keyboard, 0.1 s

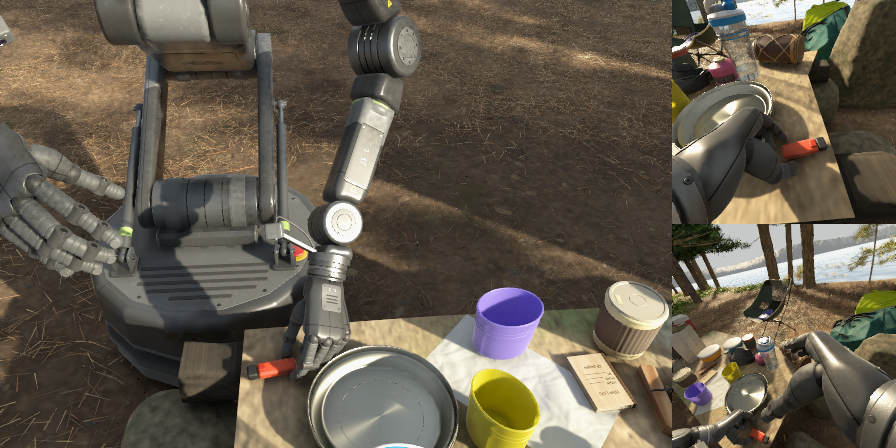R -229 347 456, 76 64 12, 28 -15 -95, 96, tips 15 -12 123, 21 106 124, 4 106 125, -13 107 122, -28 104 102. L -61 690 539, -45 87 -19, -33 3 94, 22, tips 15 -21 125, 15 -72 126, 6 -43 74, -10 -40 66, -21 -39 60. Camera 707, 1 62 79, 100 -1 0

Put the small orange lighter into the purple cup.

L> x7 thumb 0 -2 0 index 0 4 0
